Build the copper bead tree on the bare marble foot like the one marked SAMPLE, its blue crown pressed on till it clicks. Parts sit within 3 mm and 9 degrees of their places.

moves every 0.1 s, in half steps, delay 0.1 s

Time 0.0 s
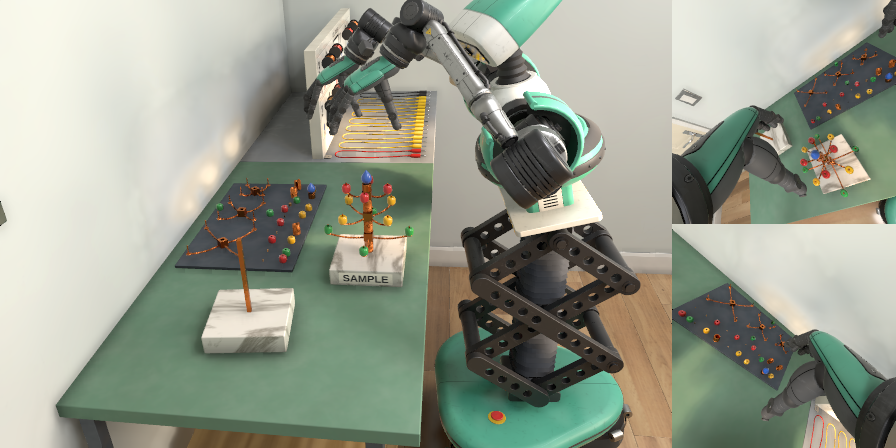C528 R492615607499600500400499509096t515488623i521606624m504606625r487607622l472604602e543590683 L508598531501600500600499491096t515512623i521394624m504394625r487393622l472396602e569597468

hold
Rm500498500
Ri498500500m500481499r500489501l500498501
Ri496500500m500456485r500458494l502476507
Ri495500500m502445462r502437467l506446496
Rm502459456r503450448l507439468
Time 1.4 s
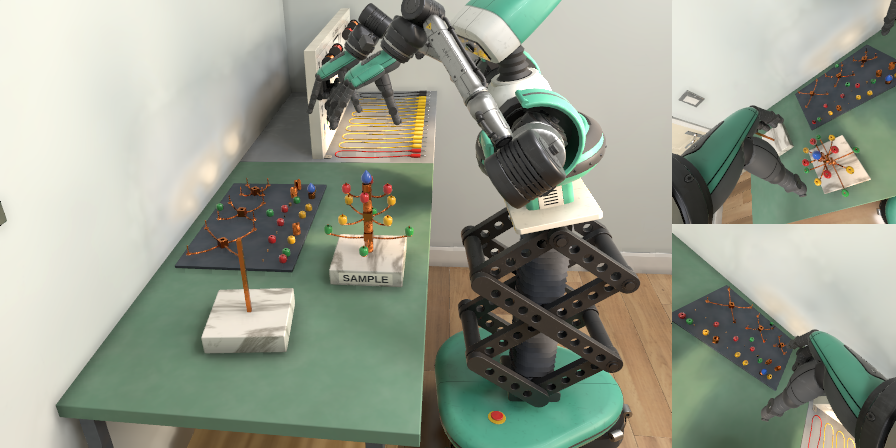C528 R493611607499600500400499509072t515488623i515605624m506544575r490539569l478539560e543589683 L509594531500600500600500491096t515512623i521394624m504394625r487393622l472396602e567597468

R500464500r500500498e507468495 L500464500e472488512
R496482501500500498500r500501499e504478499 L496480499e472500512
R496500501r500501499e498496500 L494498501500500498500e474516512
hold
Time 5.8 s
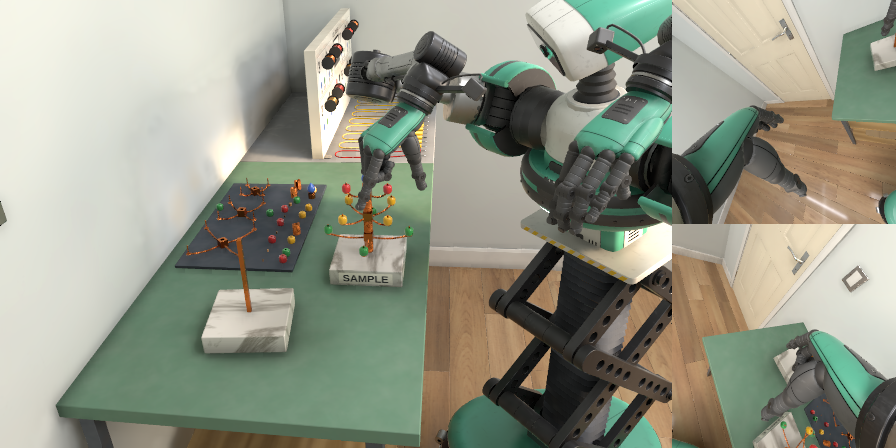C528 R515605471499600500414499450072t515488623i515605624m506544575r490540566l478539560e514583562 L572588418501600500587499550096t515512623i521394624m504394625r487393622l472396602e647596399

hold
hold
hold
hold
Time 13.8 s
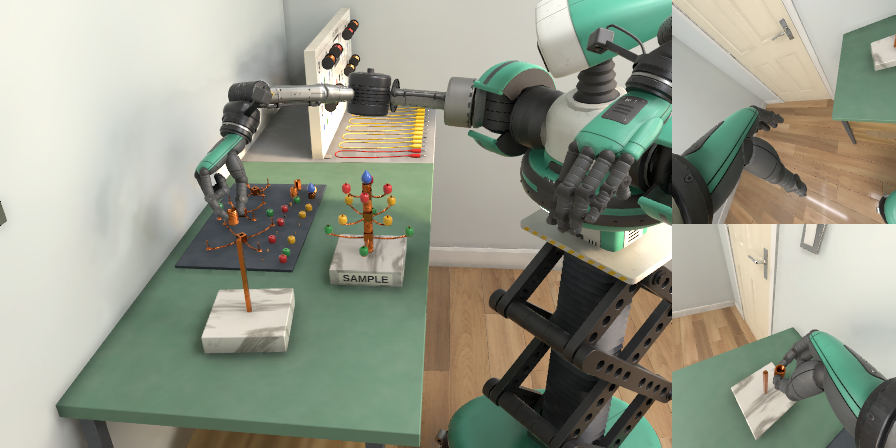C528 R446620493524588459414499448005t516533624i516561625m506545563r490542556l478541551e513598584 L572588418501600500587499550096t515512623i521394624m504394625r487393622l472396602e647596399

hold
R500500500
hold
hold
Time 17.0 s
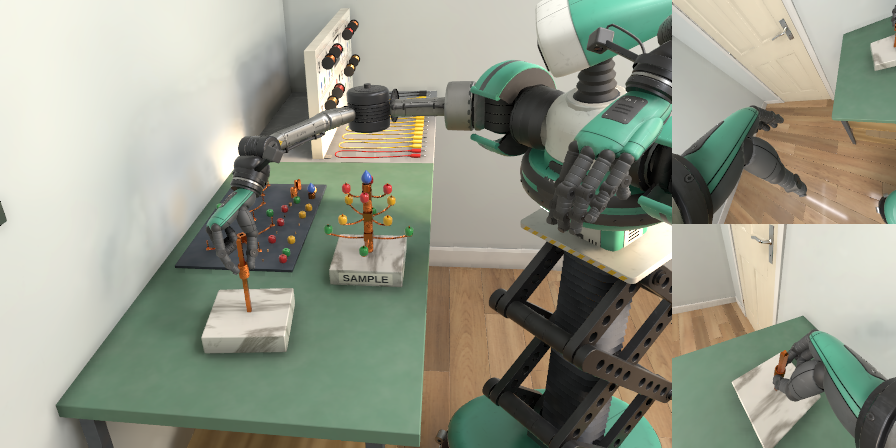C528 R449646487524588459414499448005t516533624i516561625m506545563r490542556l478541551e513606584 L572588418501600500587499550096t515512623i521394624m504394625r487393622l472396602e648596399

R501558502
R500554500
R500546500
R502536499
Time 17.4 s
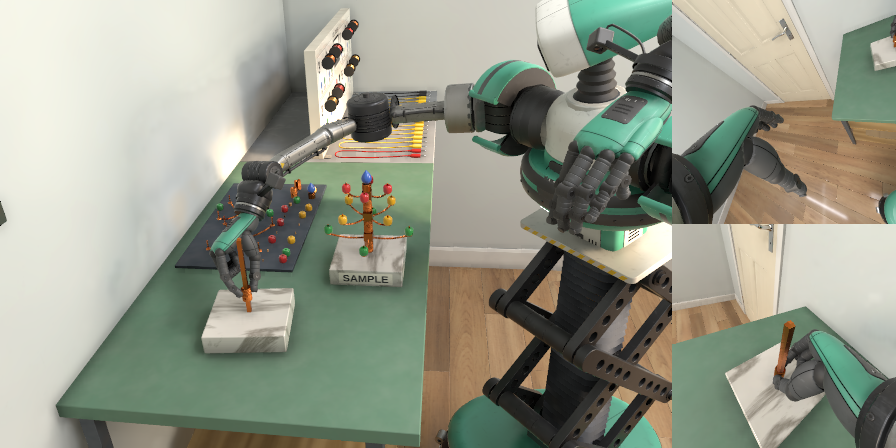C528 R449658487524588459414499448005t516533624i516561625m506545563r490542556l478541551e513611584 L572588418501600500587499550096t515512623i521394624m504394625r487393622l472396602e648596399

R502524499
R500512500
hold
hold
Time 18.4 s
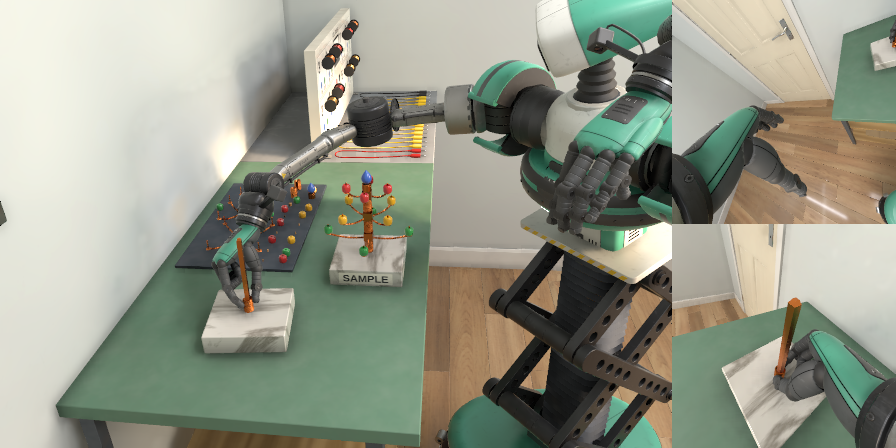C528 R449663487523588459414499448006t516533624i515562625m506545563r490543556l478541551e513614583 L572588418501600500587499550096t515512623i521394624m504394625r487393622l472396602e648596399

R496482509t500498500i500502500
R491466519500502500500t500498500i500502500
R487466535500512500500t500496500i500504500e503476526
R488474551502524499500t500495500m500499503r500499502l500499501
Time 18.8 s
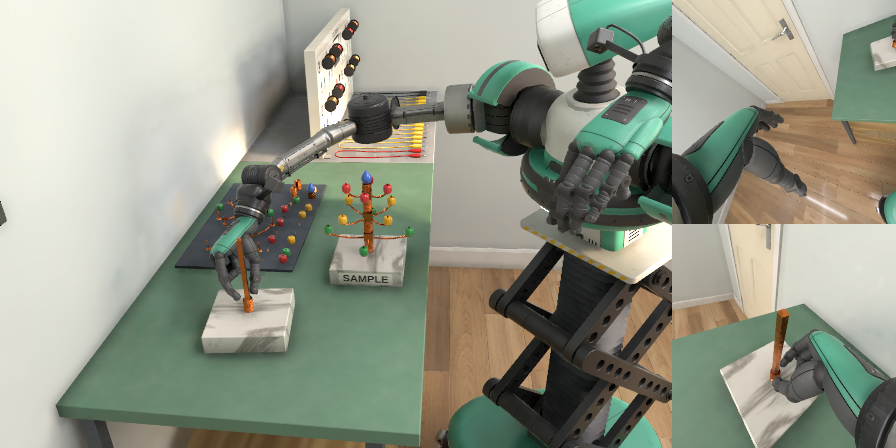C528 R447658489523588458414499450010t515530624i516565625m506545563r490542556l478541551e513612585 L572588418501600500587499550096t515512623i521394624m504394625r487393622l472396602e648596399

R489486562502530499500i500503500m500499506r500499504l500499503
R487492564500534500500t500497500l501497504
R487500564500536500500m500500506r500499506l501499505
R489502563502536499500m500500502
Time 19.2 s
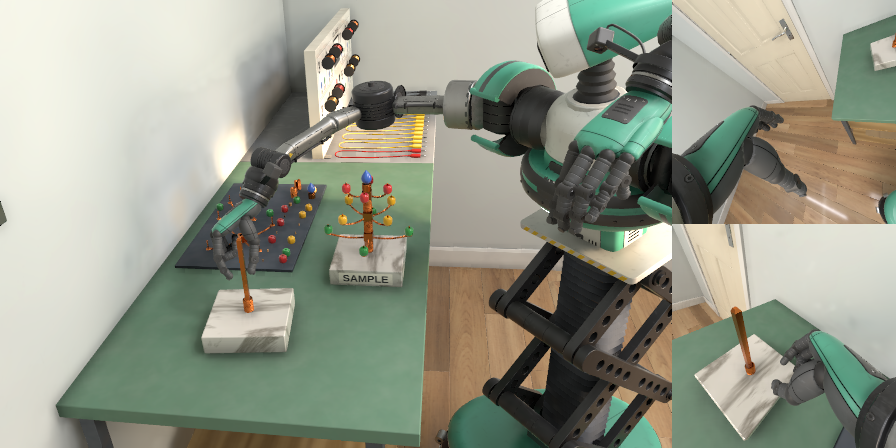C528 R444655502512588455404499471015t515526624i516568625m506544568r490541560l478539555e516608595 L572588418501600500587499550096t515512623i521394624m504394625r487393622l472396602e647596399

R489506563502536499500i500501500m500500502r500500504l500500503
R489504563502536499500m500500502r500500502
R489504563502536499500r500500502l500500502
R489504563500536500500m500500502
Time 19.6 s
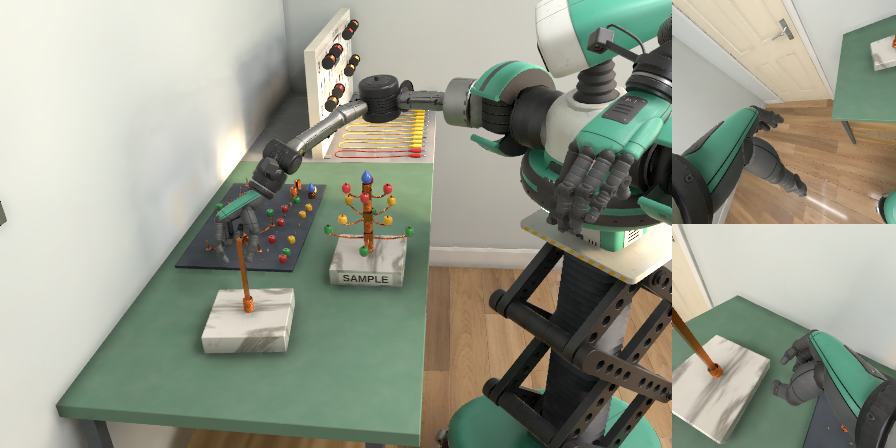C528 R441656516500589454400499498016t515525624i516570625m507543571r490540565l478539558e520607603 L572588418501600500587499550096t515512623i521394624m504394625r487393622l472396602e647596399

R491506563500536500500m500500502
R491504563501536498500
R489504562501536498500
R489504562502534499500m500500501
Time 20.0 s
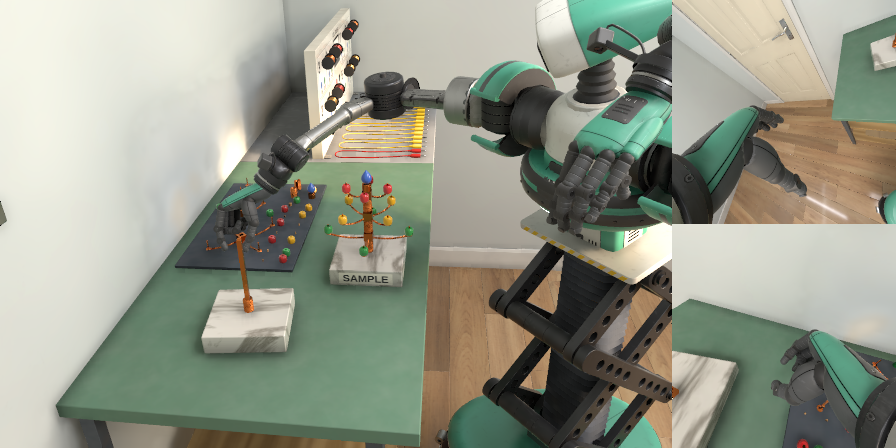C528 R438657530488589456403499525016t515525624i516570625m507543573r490540566l478539559e524607609 L572588418501600500587499550096t515512623i521394624m504394625r487393622l472396602e647596399

R489504562502534499500
R489504562500536500500
R489504562500536500500
R489504562502536499500
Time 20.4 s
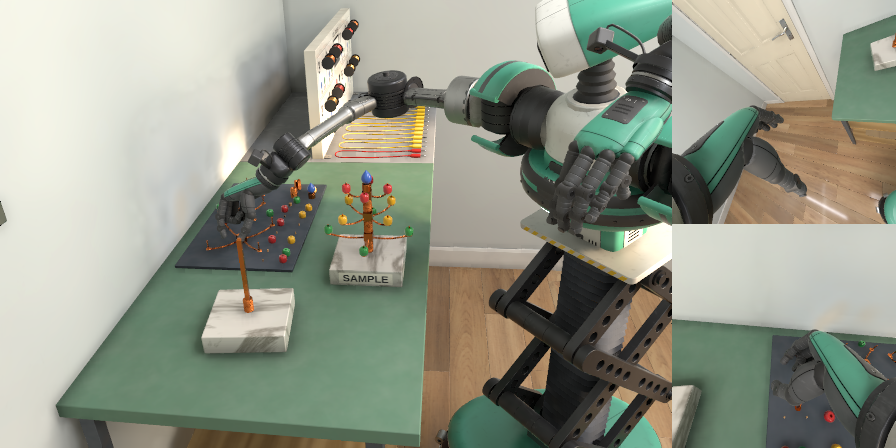C528 R435659544477589461413499550016t515525624i516570625m507543574r490540566l478539559e526607612 L572588418501600500587499550096t515512623i521394624m504394625r487393622l472396602e647596399

R489504562502536499500
R489506562502536499500
R489506562502536499500
R487508558502534499500e497494497
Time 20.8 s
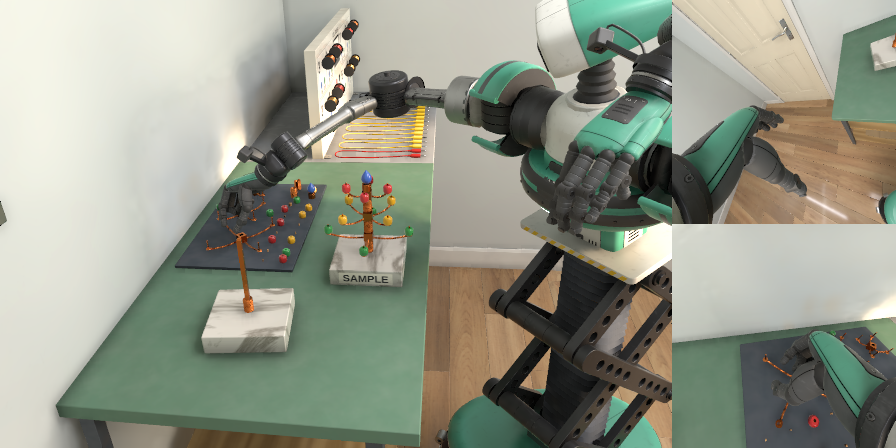C528 R432660558467589469430499571016t515525624i516570625m507543574r490540566l478539559e527607613 L572588418501600500587499550096t515512623i521394624m504394625r487393622l472396602e647596399

R487512541500522500500
R490512522500512500500
R495510510
Rl501500500
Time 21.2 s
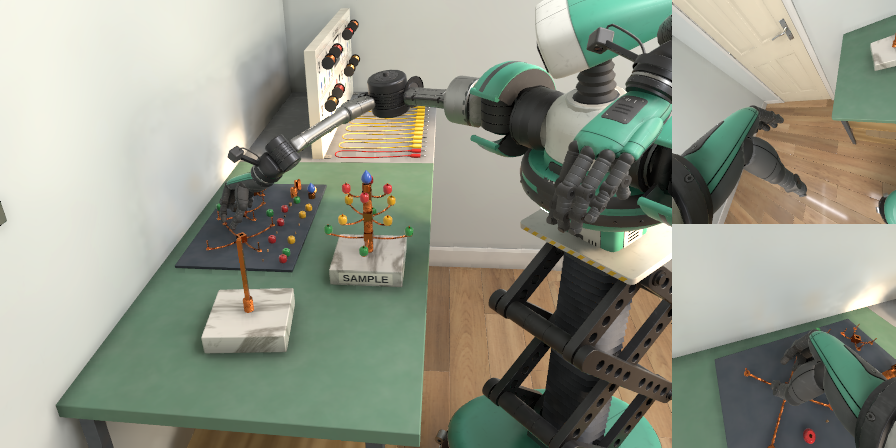C528 R429662565463589474441499581016t515525624i516570625m507543574r490540566l478539559e526607612 L572588418501600500587499550096t515512623i521394624m504394625r487393622l472396602e647596399

hold
hold
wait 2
R514496504
R528492511
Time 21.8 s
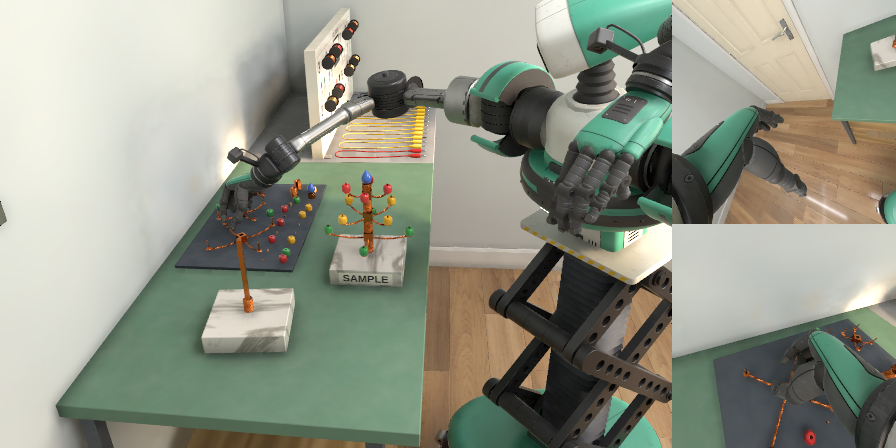C528 R429662566463589474441499581016t515525624i516570625m507543574r490540566l479539559e526607612 L572588418501600500587499550096t515512623i521394624m504394625r487393622l472396602e647596399

R542490517501502502500
R547492520
R535502513
R518510505
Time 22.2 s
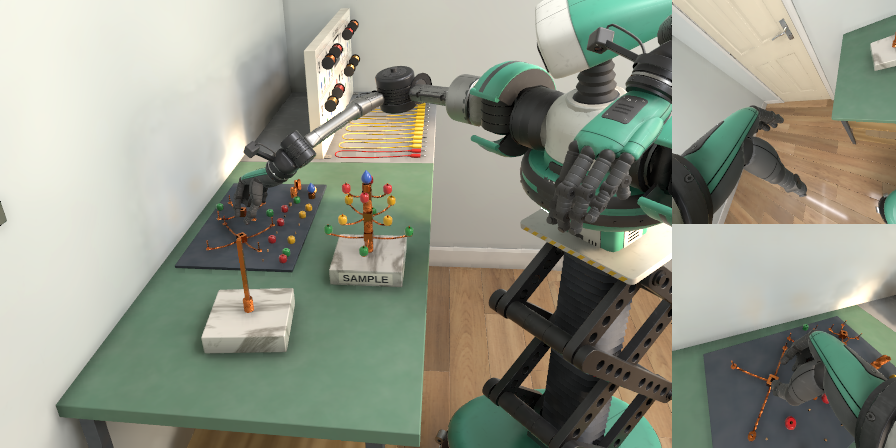C528 R438661569462589475442498581016t515525624i516570625m507543574r490540566l479539559e532606618 L572588418501600500587499550096t515512623i521394624m504394625r487393622l472396602e647596399

hold
hold
hold
hold
hold
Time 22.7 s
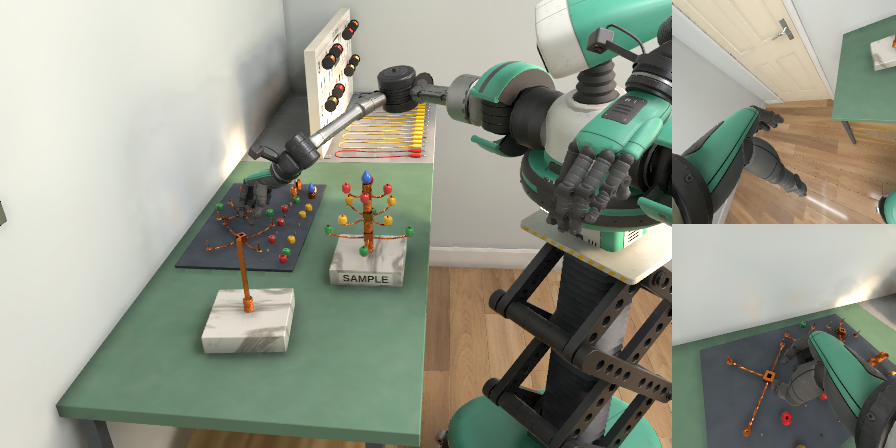C528 R439662570462589475442498581016t515525624i516570625m507543574r490540566l479539559e533607619 L572588418501600500587499550096t515512623i521394624m504394625r487393622l472396602e647596399

hold
R495512497
R490526495
R488536493
R485538492498498501500
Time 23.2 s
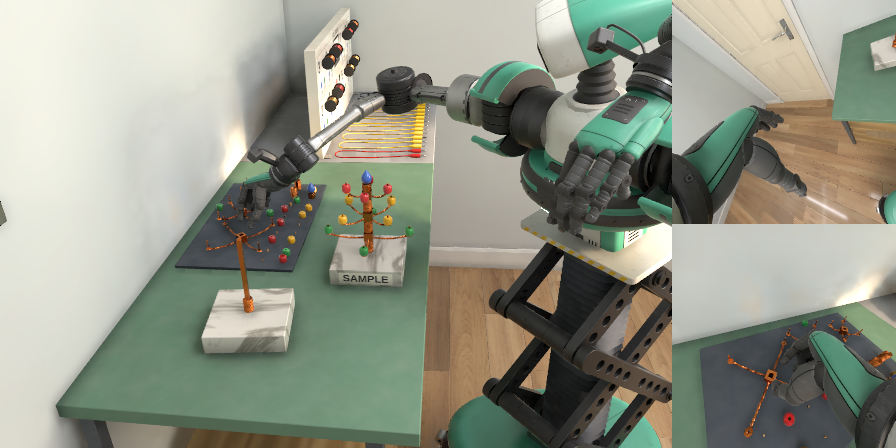C528 R438665569462589475442498581016t515525624i516570625m507543574r490540566l479539559e532607618 L572588418501600500587499550096t515512623i521394624m504394625r487393622l472396602e647596399

R488530493
R492522494
R497510497
hold
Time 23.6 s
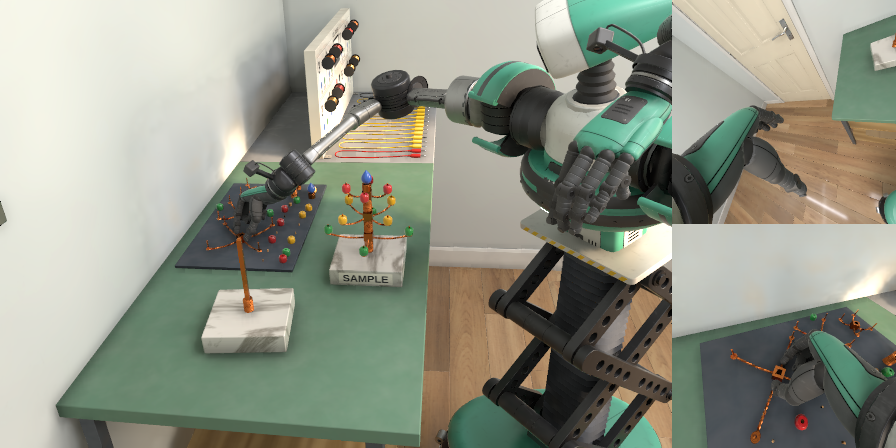C528 R436672567463589474441499581016t515525624i516570625m507543574r490540566l479539559e529609616 L572588418501600500587499550096t515512623i521394624m504394625r487393622l472396602e647596399

Rt500502500i500497500
Rt500508499i500492499m500500497r500501498l500500498
Rt501513497i502486497r500500497
R500500500t501515496i502485496m500500497r500500497l501500497
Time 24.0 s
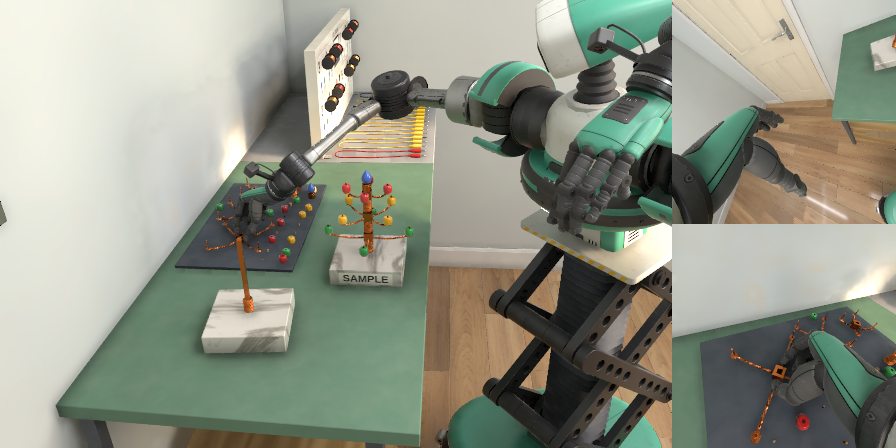C528 R436672567462589474441499581015t515526624i516569625m507543574r490540566l479539559e529609615 L572588418501600500587499550096t515512623i521394624m504394625r487393622l472396602e647596399

R500496500t501512497i502488497m500500497r500500497
Rm500500497r500500497l501501498
Rt501512497i501488496m500500497r500500497l500500498
R500496500t501508498i500492497m500500497r500500497l500500498
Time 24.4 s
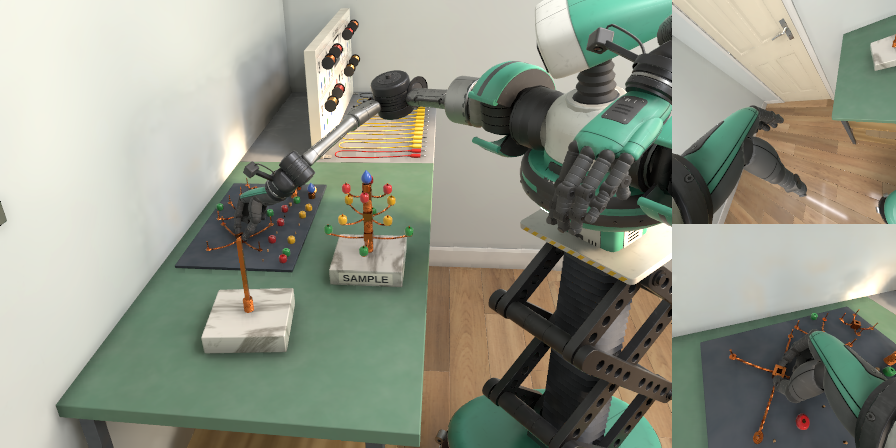C528 R436672567463589474441499581005t515533623i517562624m507543569r490540562l479540556e529609615 L572588418501600500587499550096t515512623i521394624m504394625r487393622l472396602e647596399

Rt500504499i499497499m500500497l500500498
Rt501504499m500500497r500501497l500501498
Rl500501498
Rt501505499i501495499m500501498
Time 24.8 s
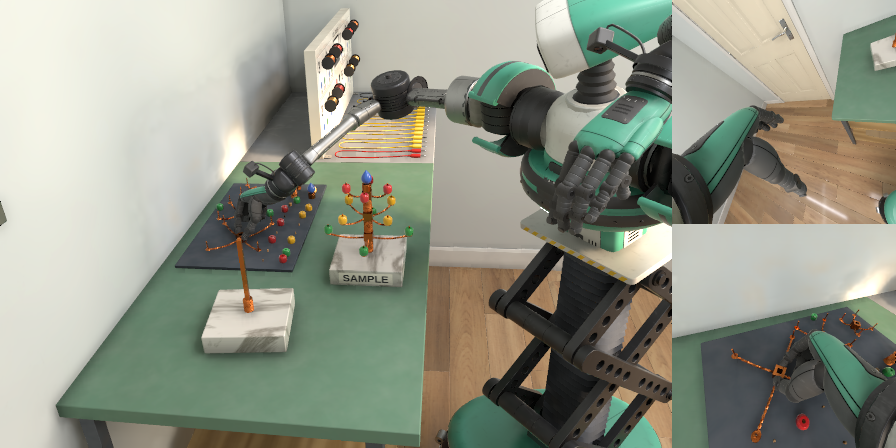C528 R436671567463589474441499581006t515532623i515563625m507543565r490540559l479540553e529609616 L572588418501600500587499550096t515512623i521394624m504394625r487393622l472396602e647596399

R500496500
R500484500r500502499l500501500
R501468498
R503446489500494500500
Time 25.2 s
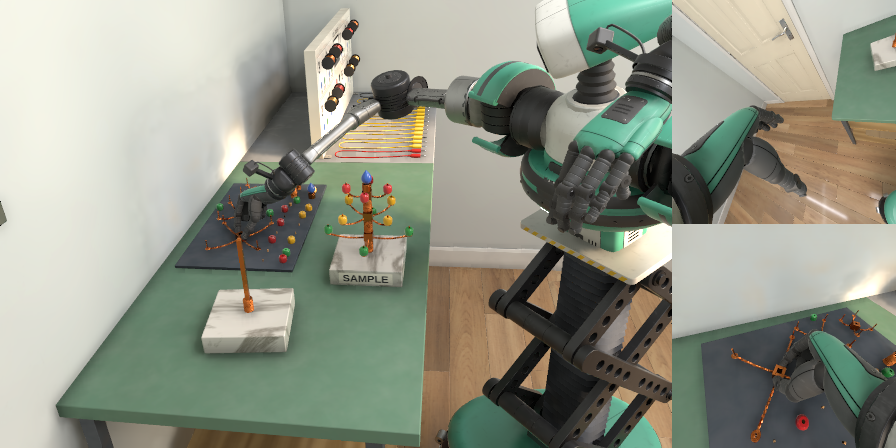C528 R435670567463589474441499581006t516532623i516563625m507544564r490541557l478541552e529609616 L572588418501600500587499550096t515512623i521394624m504394625r487393622l472396602e647596399

R505430476500486500500t500507499i501492498l500500499
R512424455500478500500t500508498i501491497
R515424437500474500500t501510497i502489497
R516428427500472500500t502512496i502488496m500501499
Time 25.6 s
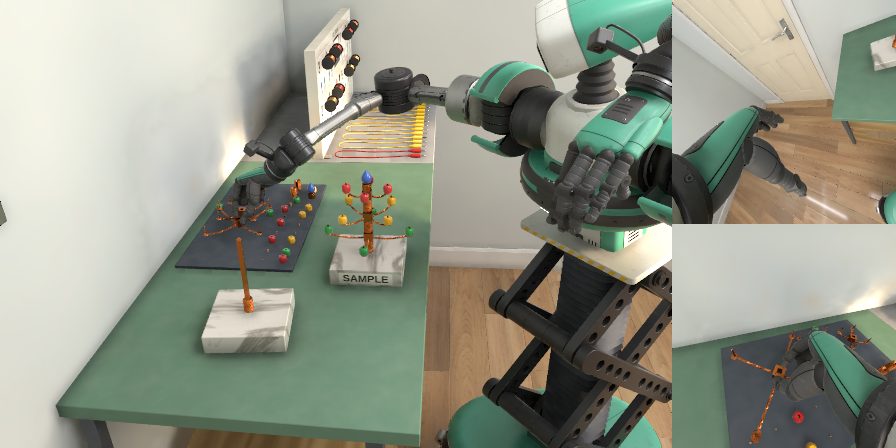C528 R437657562465589470434499575006t515532624i516562625m507544564r490543556l478542551e531606617 L572588418501600500587499550096t515512623i521394624m504394625r487393622l472396602e647596399

R516432425500472500500t502514496i502487496
R516432425500472500500t502514495i502486495
R518432424500472500500t501515495i502485495r499501499e484480482
R518432426500472500500
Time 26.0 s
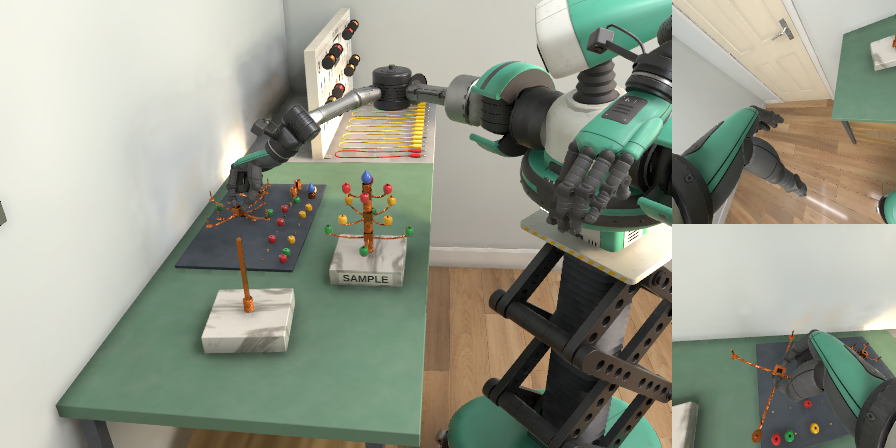C528 R441641545472589464420499560006t515533624i516562625m507545563r490543556l478541551e528604614 L572588418501600500587499550096t515512623i521394624m504394625r487393622l472396602e647596399

R518432426500470500500
R517438422500470500500
R518442418498472501500
R519454413498472501500
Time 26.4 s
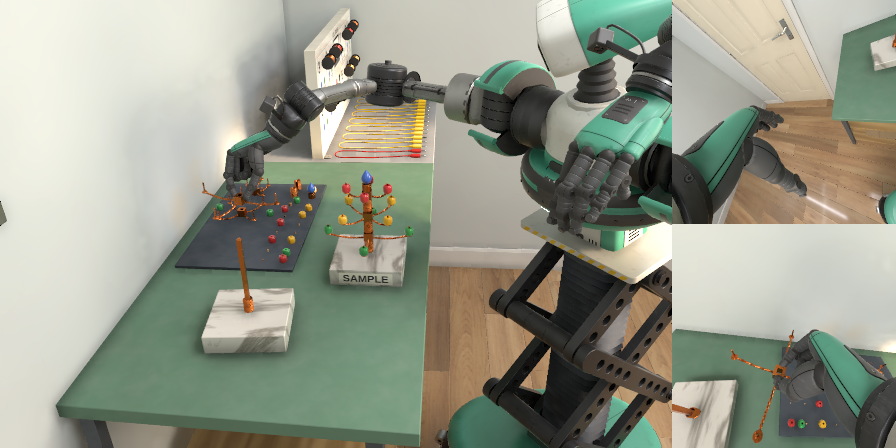C528 R445627528481589459409499541005t515533623i515562625m507545563r490543556l478541551e524600609 L572588418501600500587499550096t515512623i521394624m504394625r487393622l472396602e648596399

R522466409500472500500
R522480404500472500500
R522490402498472501500e478486452
R520498411498474501500e480490454
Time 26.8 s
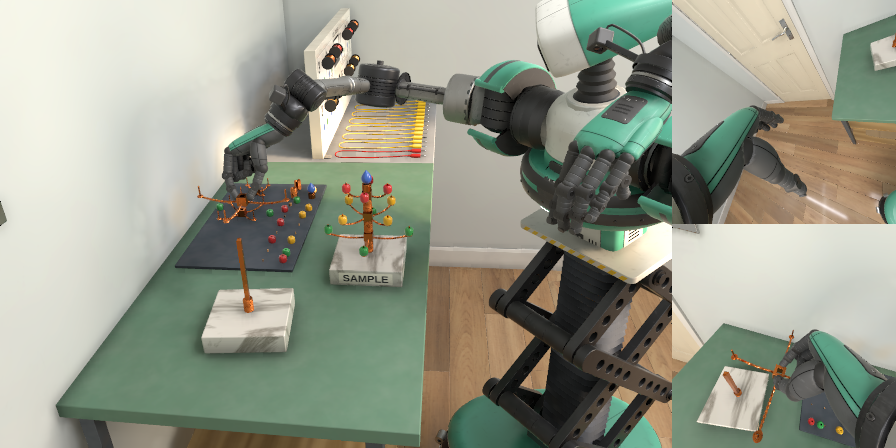C528 R450620508490589456402499521005t515533623i515562625m507545563r490543556l478541551e518598598 L572588418501600500587499550096t515512623i521394624m504394625r487393622l472396602e647596399

R518502426500480500500
R511512451500488500500
R505516474498494501500
R504512491
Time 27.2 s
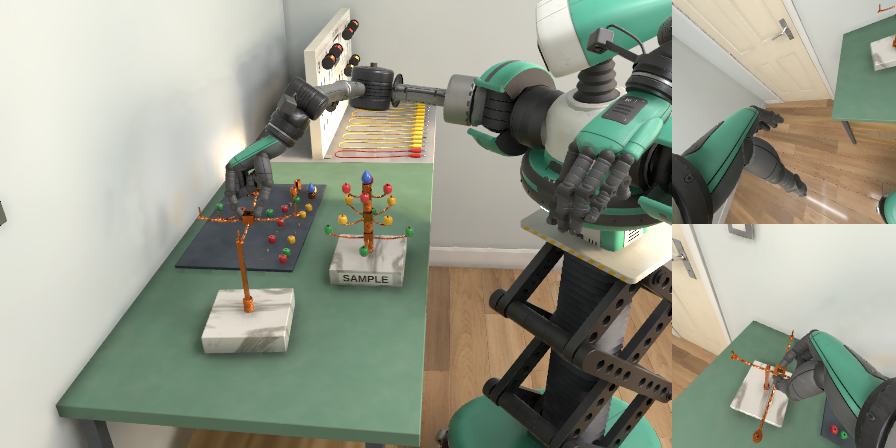C528 R454621492497589455400499506005t515533623i515562625m507545563r490543556l478541551e515597589 L572588418501600500587499550096t515512623i521394624m504394625r487393622l472396602e648596399

hold
hold
hold
hold
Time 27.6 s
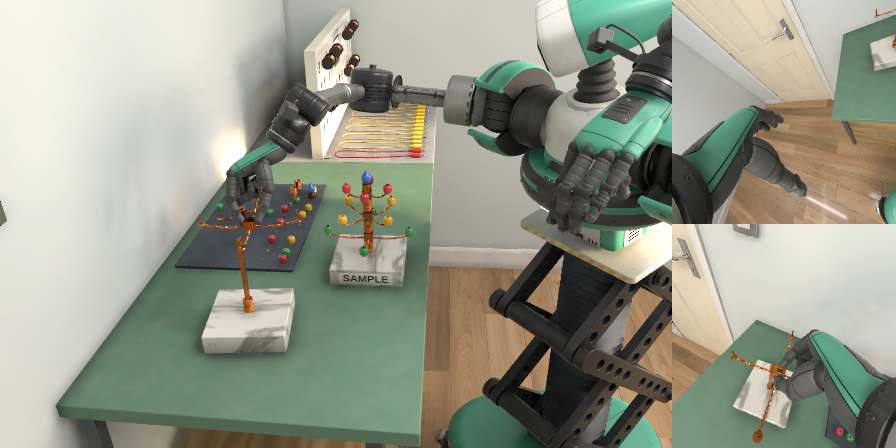C528 R455622491497589454400499505005t515533623i515562625m507545563r490543556l478541551e514597589 L572588418501600500587499550096t515512623i521394624m504394625r487393622l472396602e648596399

R487500491498500501500
R476500482496502501500
R477502479
R483502484498502501500
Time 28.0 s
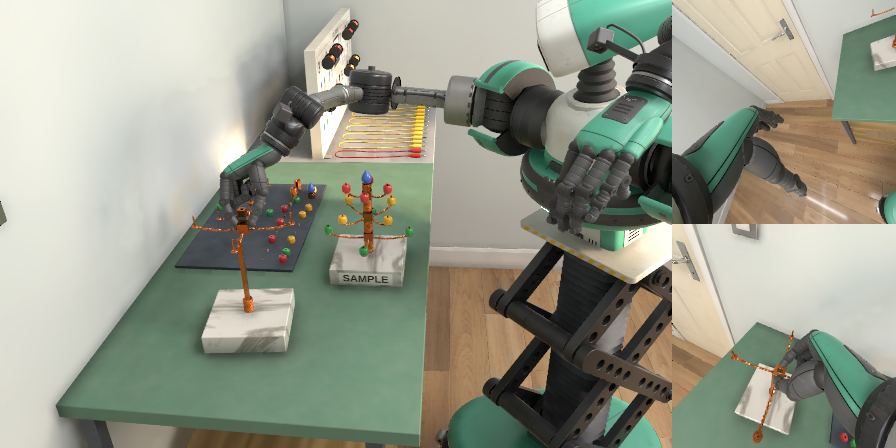C528 R451623488496588453400499505005t515533623i515562625m507545563r490543556l478541551e514598587 L572588418501600500587499550096t515512623i521394624m504394625r487393622l472396602e648596399

R491502492
R498502499
R501504502
R501504502
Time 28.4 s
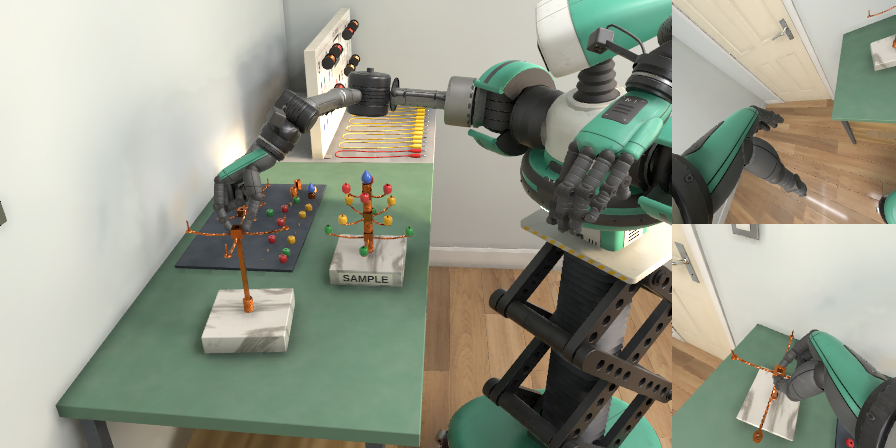C528 R450623487496588452400499506005t515533623i515562625m507545563r490543556l478541551e513598584 L572588418501600500587499550096t515512623i521394624m504394625r487393622l472396602e648596399

R500506500
R500508500
R500510500
R501512502
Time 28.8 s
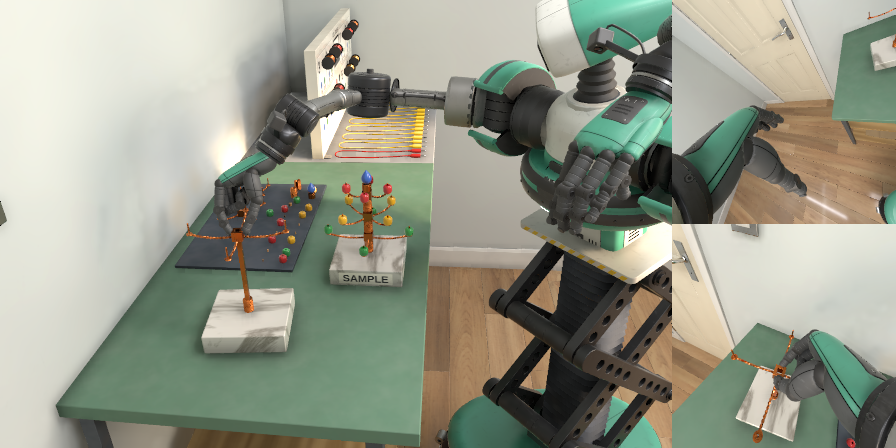C528 R449625487496588452400499506005t515533623i515562625m507545563r490543556l478541551e513598584 L572588418501600500587499550096t515512623i521394624m504394625r487393622l472396602e648596399

R501510502
R500506500
R502502499
hold
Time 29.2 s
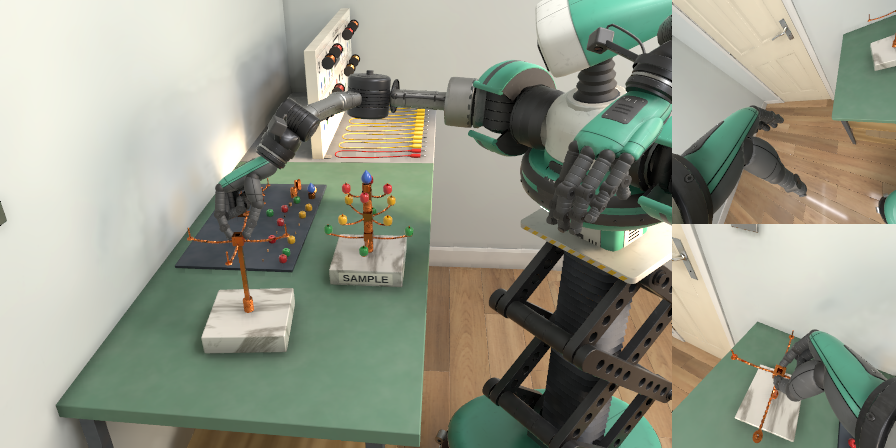C528 R449627487496588452400498506005t515533623i515562625m507545563r490543556l478541551e513599585 L572588418501600500587499550096t515512623i521394624m504394625r487393622l472396602e648596399

hold
hold
R500514500
R500532500
R502550499
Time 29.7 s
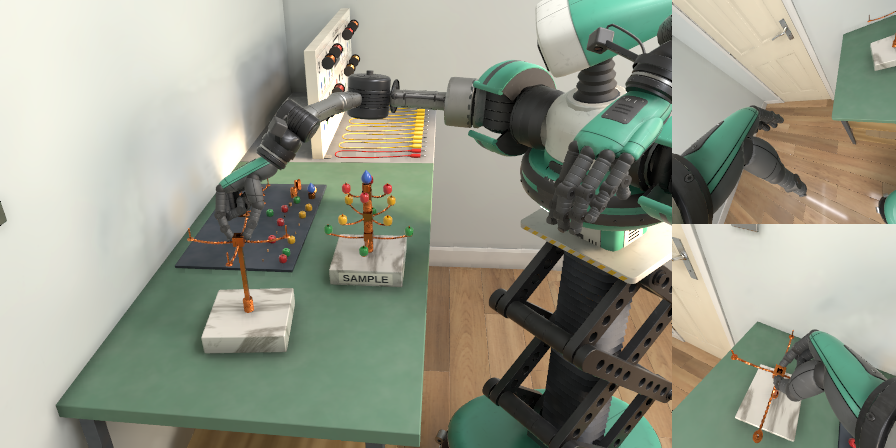C528 R450627487496588452400498506005t515533623i515562625m507545563r490543556l478541551e513600585 L572588418501600500587499550096t515512623i521394624m504394625r487393622l472396602e648596399

R502558499
R500564500
R500566500498500501500
R500564500
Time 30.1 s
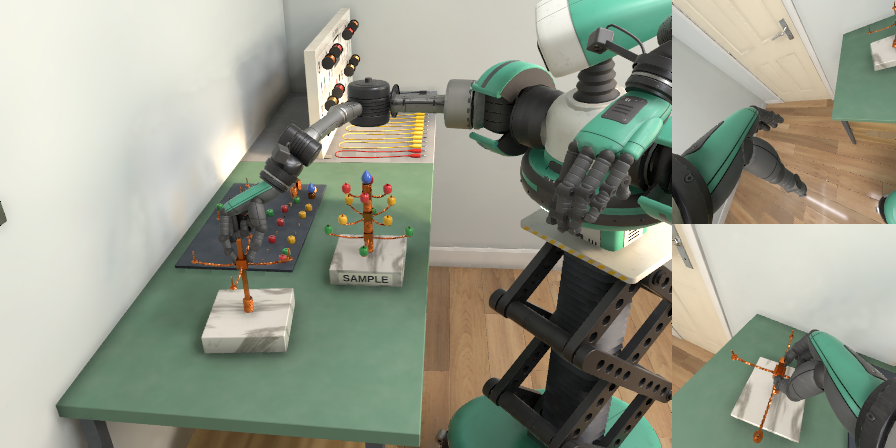C528 R450641487496588453400499506005t515533623i515562625m507545563r490543556l478541551e513604586 L572588418501600500587499550096t515512623i521394624m504394625r487393622l472396602e648596399

R502560501t503512497i502487496
R502546501t502506499i501492498
R500530500t502505499i501494499
R500514500t501507498i501492498
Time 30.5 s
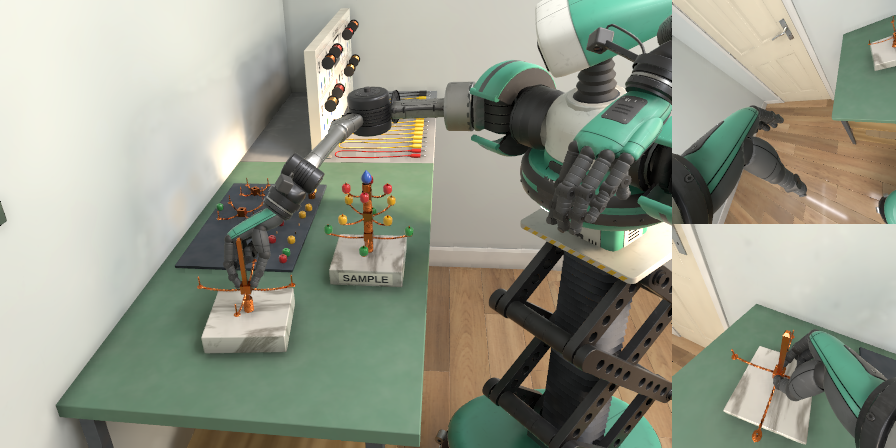C528 R450654487496588452400499506006t515533624i515562625m507545563r490543556l478541551e513609586 L572588418501600500587499550096t515512623i521394624m504394625r487393622l472396602e648596399

R502504499t501506498i501493498
Rm500500501
Rr500499501
Rl501500501
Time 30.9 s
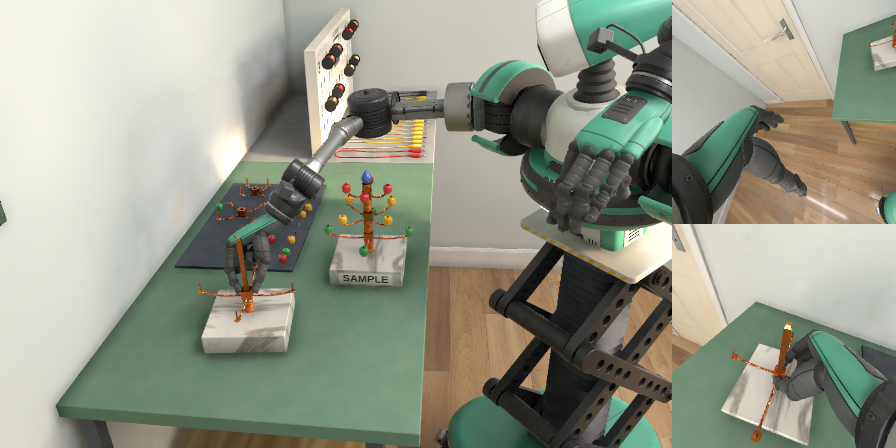C528 R450656487496588452400498506006t515533624i515563625m507545563r490543556l478541551e513610586 L572588418501600500587499550096t515512623i521394624m504394625r487393622l472396602e648596399

hold
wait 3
Rt501503499i501497499
Rt501500500i500499500
R502500499t500499500i500501500
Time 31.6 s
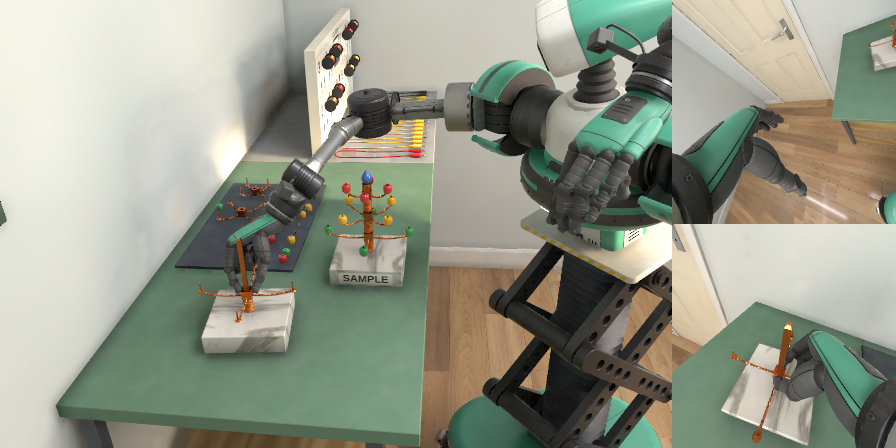C528 R450656487496588452400498506007t515532624i516563625m507545563r490542557l478541552e513610586 L572588418501600500587499550096t515512623i521394624m504394625r487393622l472396602e648596399

R500496500t500498500i500501500
R502484508t500498500i500502500
R504468522t500497500i500502500e504480520
R507468546504498501500t500496500i500503500m500500502r500499502l500499501
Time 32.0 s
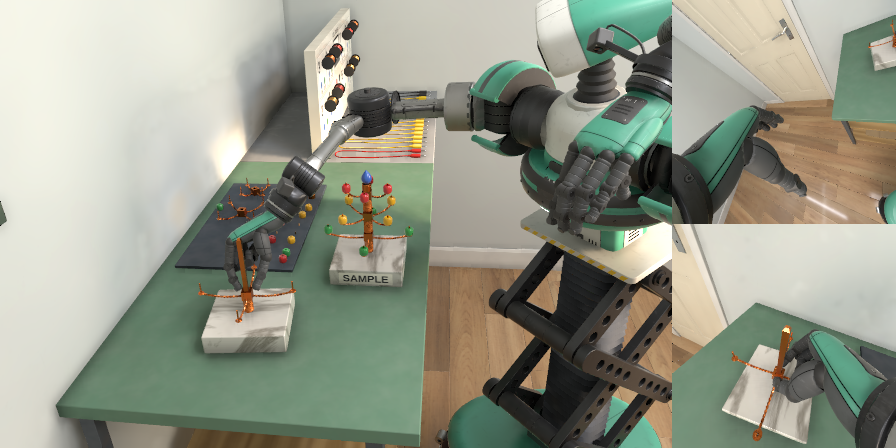C528 R450653488496587452400498506010t515530624i515565625m507545563r490542557l478541552e514609586 L572588418501600500587499550096t515512623i521394624m504394625r487393622l472396602e648596399

R512478569508494500500t500496500m500499505r500500503l500500503
R515496587510490499500i500502500m499500506r500499504l500499503
R519510596511488501500t500498501m499500506
R520516598511488501500r500497504l501498504
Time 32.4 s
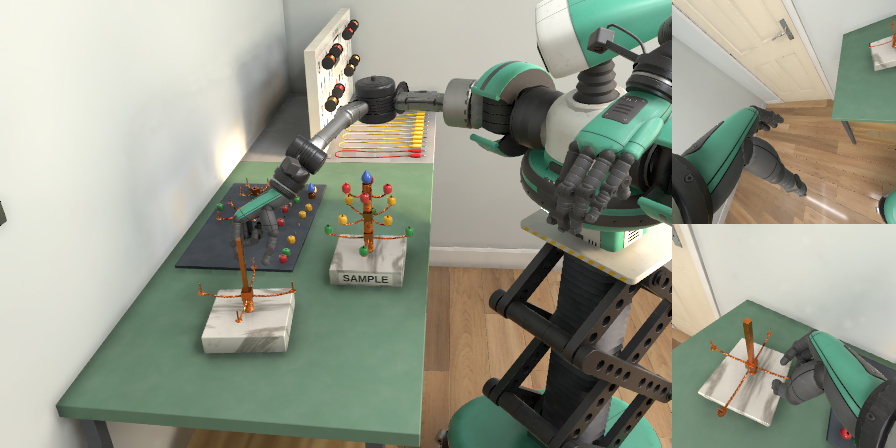C528 R453650504497590457400498501015t515526624i515568625m506545569r490542560l478541555e518606598 L572588418501600500587499550096t515512623i521394624m504394625r487393622l472396602e647596399

R519518596512488499500m500500502r500498504
R521520596512486499500m500500502
R521518596513486501500r500500502l500500502
R520518598513488501500r500501501
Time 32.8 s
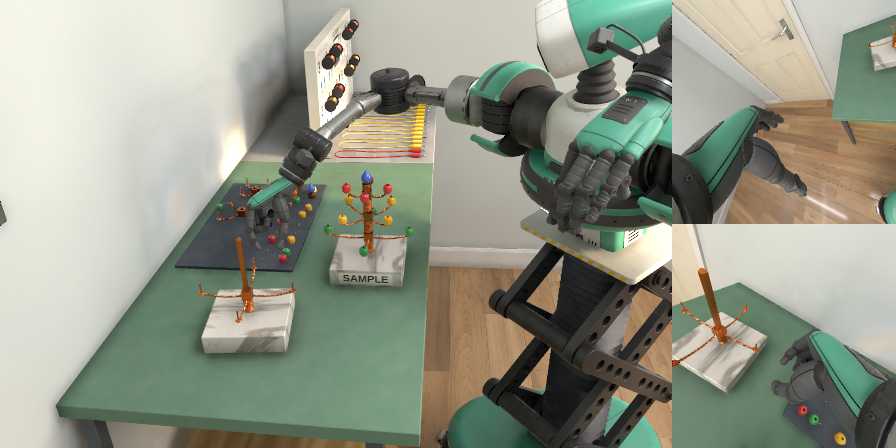C528 R457655525501594465400497491017t515525625i515569625m506545572r490539565l479539558e528606614 L572588418501600500587499550096t515512623i521394624m504394625r487393622l472396602e647596399

R519518596510488499500m500499501r500501501
R518520586510490499500
R516518570508492500500m500499501
R511520547506494500500m500500501
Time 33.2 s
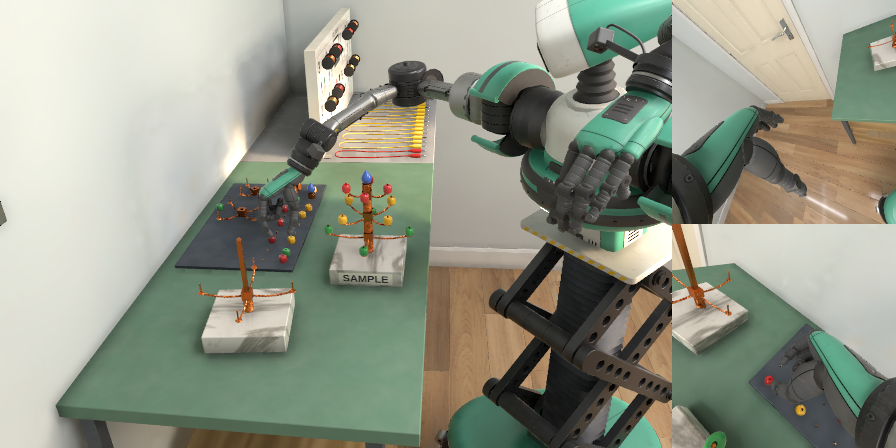C528 R461659545503596473401498483016t515525625i515569625m506544573r490540566l478539559e539605625 L572588418501600500587499550096t515512623i521394624m504394625r487393622l472396602e647596399

R507520525
R503512510
hold
hold
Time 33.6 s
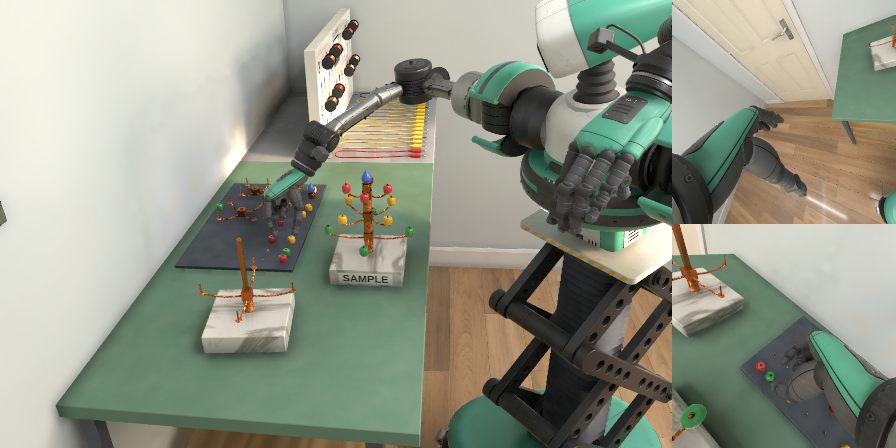C528 R462662550503597475402498481016t515525625i515569625m506544574r490540566l478539559e544605628 L572588418501600500587499550096t515512623i521394624m504394625r487393622l472396602e647596399

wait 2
R499512498
R498526494
R498536492501498498500
R498538492
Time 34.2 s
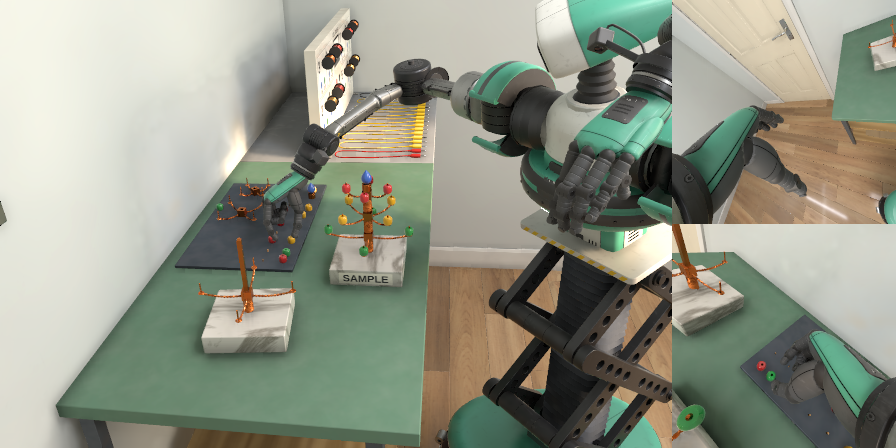C528 R462665550503597475402498481016t515525625i515569625m506544574r490540566l478539559e543605628 L572588418501600500587499550096t515512623i521394624m504394625r487393622l472396602e647596399

R500534492500500500500
R502524493
R501510498
hold
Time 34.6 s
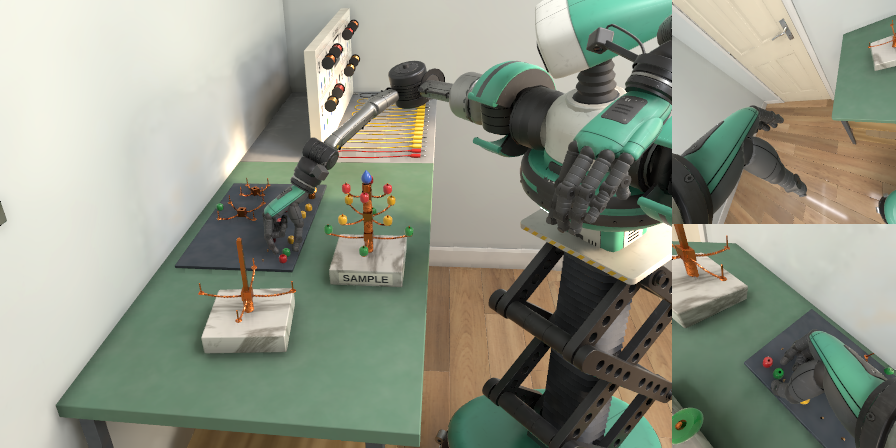C528 R462672548504597475402499480016t515525625i515569625m506544574r490540566l478539559e541606626 L572588418501600500587499550096t515512623i521394624m504394625r487393622l472396602e647596399

R500500500
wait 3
R500500500t500506500i500495500
hold
Rt500506500i500495500
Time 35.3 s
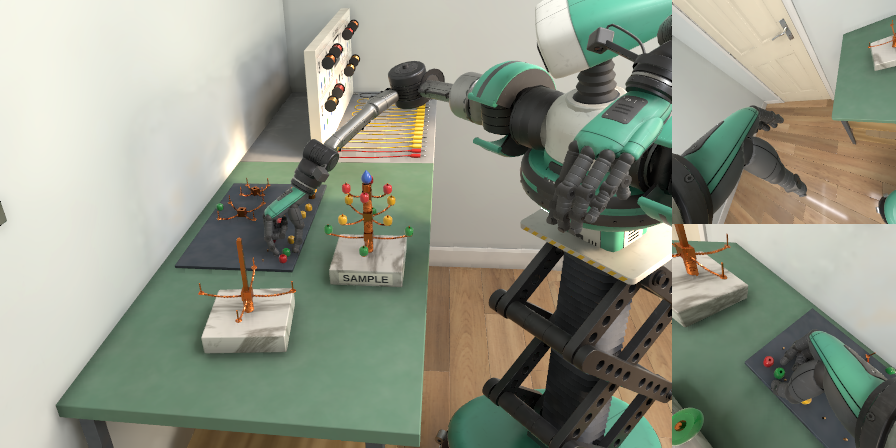C528 R462672548504597475402499481014t515526625i515568625m506544574r490540566l478539559e540606626 L572588418501600500587499550096t515512623i521394624m504394625r487393622l472396602e647596399

Rt500506500i500495500
Rt500505500i500495500
Rt500502499i500498499
Rt501505498i501495498m500500499
